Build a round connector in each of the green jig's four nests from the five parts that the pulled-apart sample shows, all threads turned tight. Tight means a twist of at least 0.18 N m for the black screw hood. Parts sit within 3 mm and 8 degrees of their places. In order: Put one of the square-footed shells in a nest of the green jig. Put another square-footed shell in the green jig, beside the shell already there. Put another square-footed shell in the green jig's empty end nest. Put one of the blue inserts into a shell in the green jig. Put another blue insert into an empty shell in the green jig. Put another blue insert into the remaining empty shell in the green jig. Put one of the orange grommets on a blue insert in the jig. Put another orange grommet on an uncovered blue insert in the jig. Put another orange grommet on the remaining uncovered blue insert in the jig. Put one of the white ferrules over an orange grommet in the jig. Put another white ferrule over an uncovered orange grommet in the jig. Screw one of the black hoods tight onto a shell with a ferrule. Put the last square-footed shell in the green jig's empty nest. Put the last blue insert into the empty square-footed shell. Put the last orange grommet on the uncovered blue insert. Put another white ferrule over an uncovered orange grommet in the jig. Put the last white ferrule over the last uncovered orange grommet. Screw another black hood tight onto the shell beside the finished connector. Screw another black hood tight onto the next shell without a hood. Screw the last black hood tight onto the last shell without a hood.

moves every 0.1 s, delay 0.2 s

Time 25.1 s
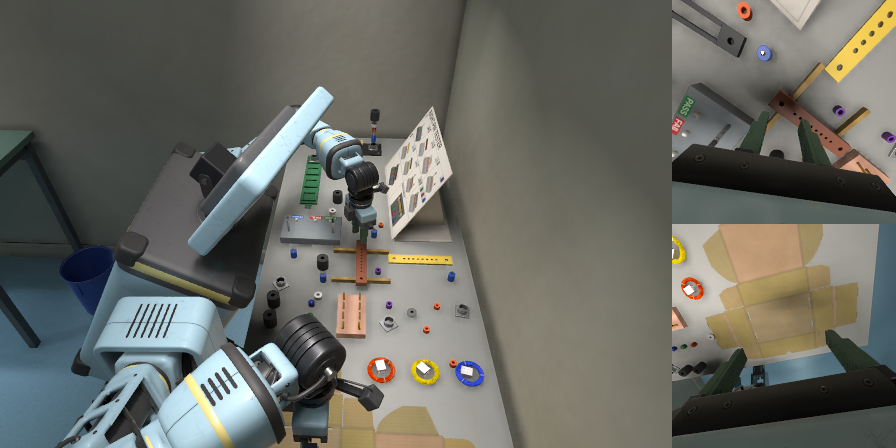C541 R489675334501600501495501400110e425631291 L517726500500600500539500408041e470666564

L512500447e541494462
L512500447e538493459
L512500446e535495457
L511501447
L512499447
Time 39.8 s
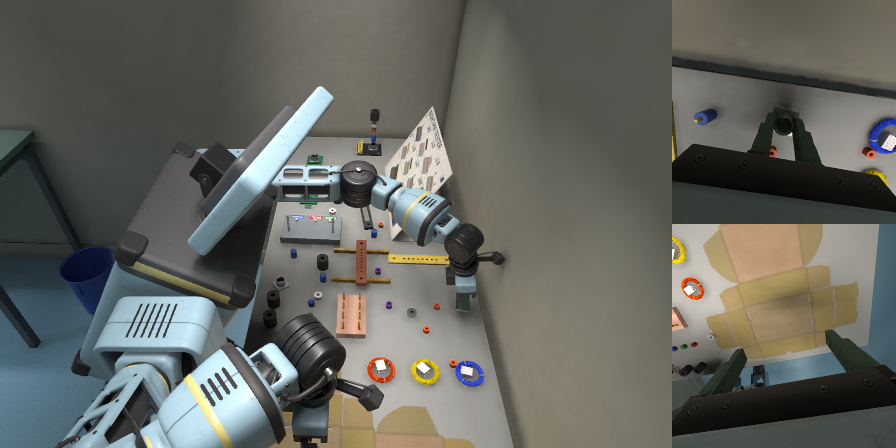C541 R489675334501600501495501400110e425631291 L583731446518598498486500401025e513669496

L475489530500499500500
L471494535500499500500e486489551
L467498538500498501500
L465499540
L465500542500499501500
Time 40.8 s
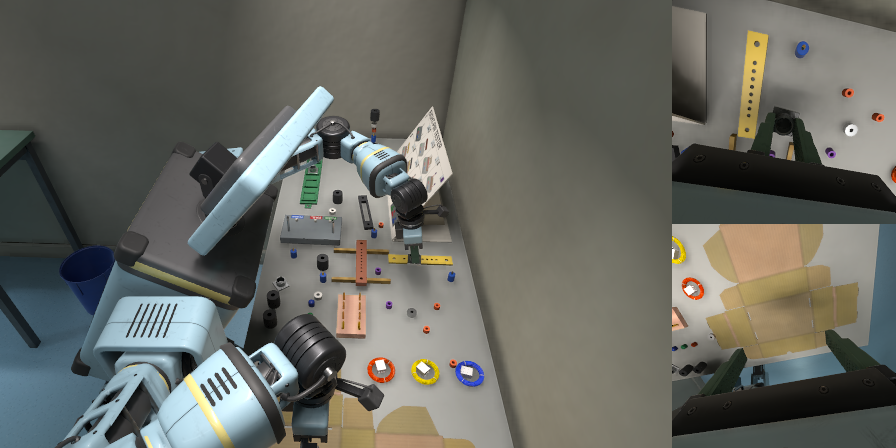C541 R489675334501600501495501400110e425631291 L553724481518598498491500400025e495663542

L465500541500498501500
L465501542
L465500542500499500500
L464500541500499500500
L464500541500498500500
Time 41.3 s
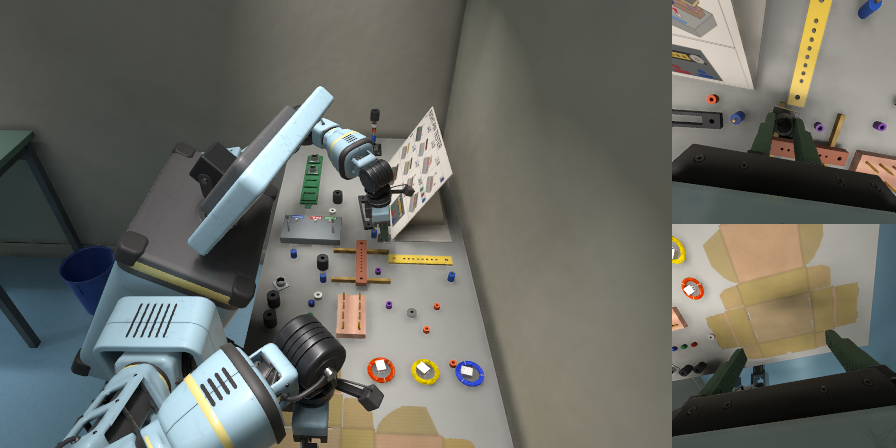C541 R489675334501600501495501400110e425631291 L534724503517598499494500400025e473665562

L465500542
L466500542500499501500
L465500541501498501500
L465500541
L465500541500499500500e444514498
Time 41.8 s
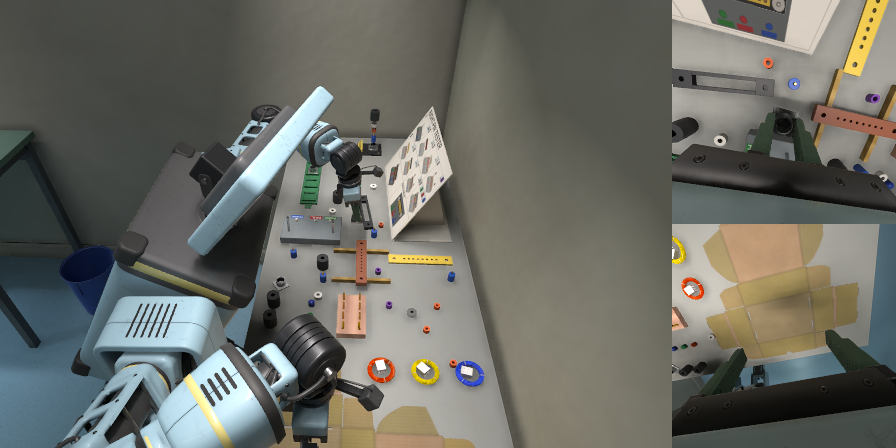C541 R489675334501600501495501400110e425631291 L514724526518598498496499400025e443670573

L465500542500499500500e443516495
L465500541500498500500e447514491
L465500541e451511488
L466500541e455510486
L468503539500499500500e461508485
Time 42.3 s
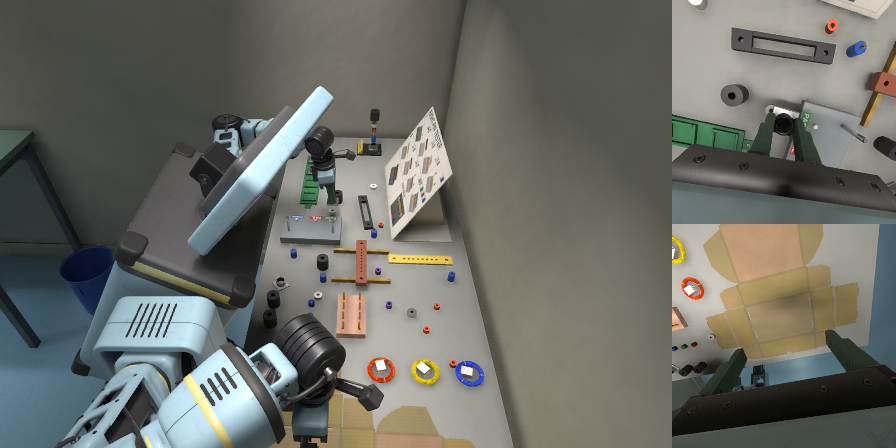C541 R489675334501600501495501400110e425631291 L495724549518598499499499400025e412678572

L471506536501498500500e469505486
L476512529e477504488
L482517520e483506490
L490518511500499500500
L496515505
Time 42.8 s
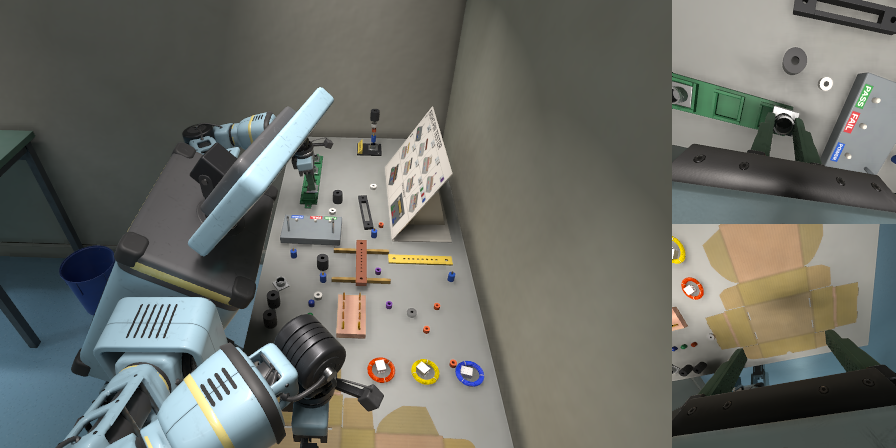C541 R489675334501600501495501400110e425631291 L478727568518598500501500400025e392682565

L500508501
hold
L500500500
L500500500
hold
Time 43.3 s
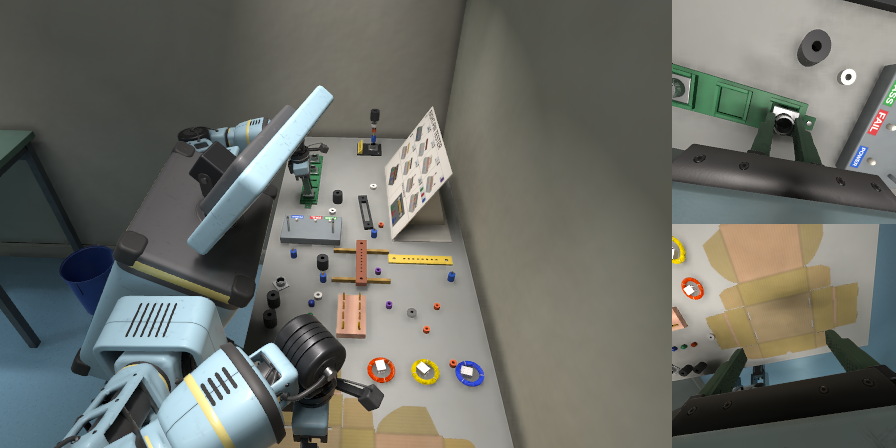C541 R489675334501600501495501400110e425631291 L475733572518598500502500400025e390683563

L501503500
L501506500
L500507500
L500506500
L500506500
L500507500
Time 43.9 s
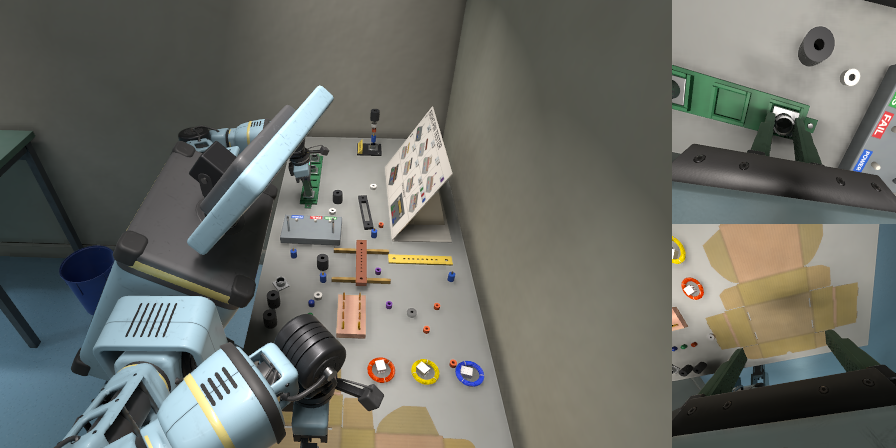C541 R489675334501600501495501400110e425631291 L476736572518598500502500400025e390683563

hold
hold
L500501500500500500512
hold
hold
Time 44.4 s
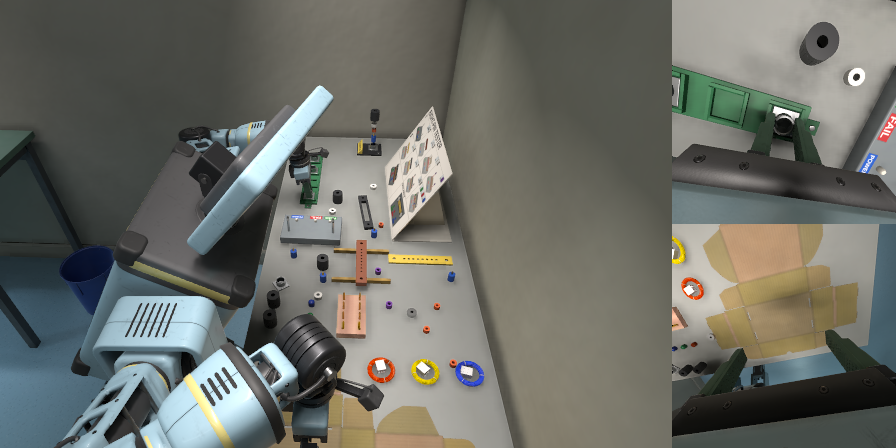C541 R489675334501600501495501400110e425631291 L476738572518598500502500400025e390683563

hold
L500498500
L500490500500501501500
L501482499500502502496e505498503
L506480494500502502500e508499505
L512480489500502502500e514498508
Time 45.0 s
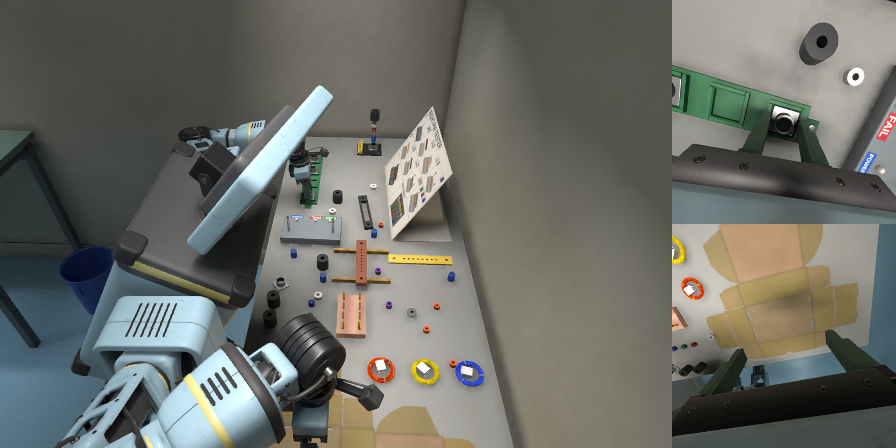C541 R489675334501600501495501400110e425631291 L476735572517599500501500400037e391682564

L521484481500503502500e523495512
L528489474500504502500e533491515
L533494469500505503500e542491516
L535498466500505503500e547491515
L536499466500505503500e552489512
